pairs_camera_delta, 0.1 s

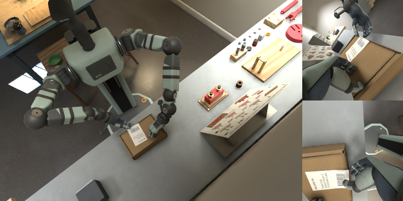R -131 157 1178, 93 35 10, -15 13 98, 25, tips 13 20 104, 18 58 105, 3 58 105, -10 58 102. L 29 168 1141, 15 47 87, 81 -56 16, 39, tips 13 -13 104, 18 -65 106, 3 -65 105, -11 -66 102. Base. Camera 1170, -15 -45 -88

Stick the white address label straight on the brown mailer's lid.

R: position x=+0 y=-2 z=-6 grip=-1 thumb thumb_x=+0 thumb_y=+0 thumb_z=+0 index index_x=+0 index_y=+0 index_z=+0 middle middle_x=+0 middle_y=+0 middle_z=+0 ring ring_x=+0 ring_y=+0 ring_z=+0 | L: position x=+1 y=+1 z=+4 rotation rx=+0.5 ry=+0.2 rz=-0.4 grip=+1 thumb thumb_x=+0 thumb_y=+1 thumb_z=+0 index index_x=+0 index_y=+0 index_z=+0 middle middle_x=+0 middle_y=-2 middle_z=+1 ring ring_x=+0 ring_y=+0 ring_z=+0 | base forward=+0 left=+0 turn_left=+0.0
